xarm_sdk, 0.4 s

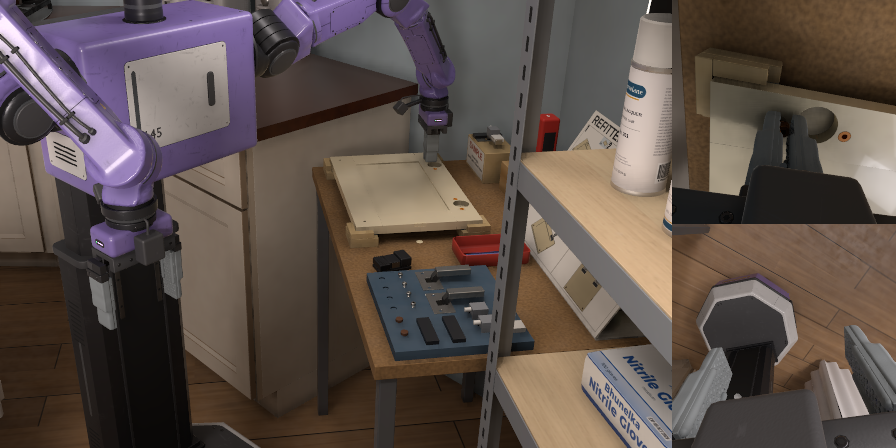R 340 -250 981, 0 0 -100, -1 -100 0, 94. L 89 769 835, 0 0 -100, 77 -64 0, 9. Base. Camera 1145 -757 1548, -60 67 -44, 74 67 1
right.set_servo_cartesian([340.3, -250.4, 980.6, -179.9, 0.1, -0.4])
right.set_gripper_position(850)
left.set_servo_cartesian([88.8, 768.8, 835.1, -179.8, 0.1, 50.5])
left.set_gripper_position(77)
base.move(0.0, 0.0, 0.0)

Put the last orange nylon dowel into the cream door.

right.set_servo_cartesian([340.5, -250.2, 980.6, -179.9, 0.1, -0.4])
left.set_servo_cartesian([89.9, 768.9, 835.9, -179.9, 0.1, 50.4])
left.set_gripper_position(213)
base.move(-0.2, 0.0, 0.0)
